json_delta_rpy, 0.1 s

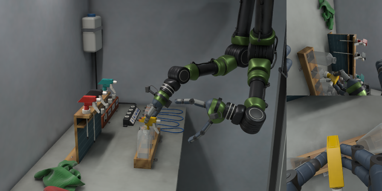R 497 51 171, 49 -14 -86, -24 -97 3, 13, tips 0 -15 145, 12 15 146, -12 15 146. L 327 272 255, 92 -6 -39, 37 -18 91, 126, tips 0 75 145, 12 -74 147, -12 -74 147. Base. Camera 285 1532 712, 15 -95 -28, -99 -16 0

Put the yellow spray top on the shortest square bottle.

{"right": {"rotation": {"roll": 0.0, "pitch": 0.0, "yaw": -0.5}, "grip": 0.00, "thumb": {"thumb_x": 0.0, "thumb_y": -9.0, "thumb_z": 3.0}, "index": {"index_x": 0.0, "index_y": 8.0, "index_z": 3.0}, "middle": {"middle_x": 0.0, "middle_y": 8.0, "middle_z": 3.0}}}
